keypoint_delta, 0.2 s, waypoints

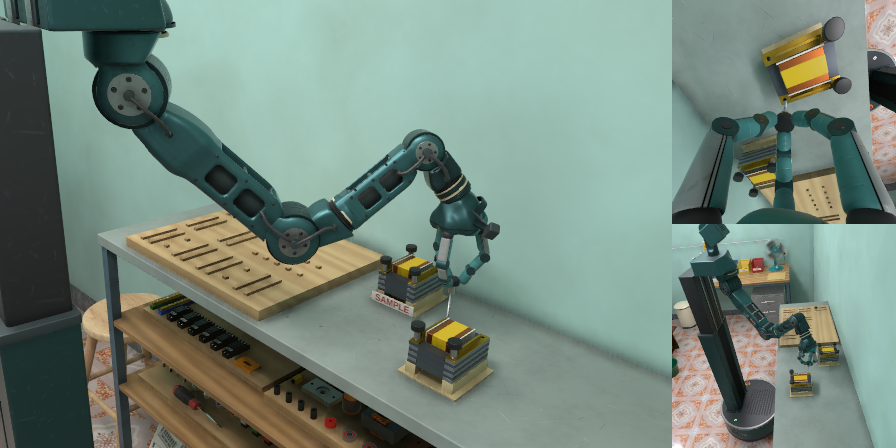R 237 499 1051, 2 100 -1, -100 3 8, 18, tips 0 -18 152, 17 10 152, -13 8 152. Base. Camera 665, 2 36 93, 100 -5 0

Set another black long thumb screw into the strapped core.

R497509502489500500519500498t500513494i483488490m516491491
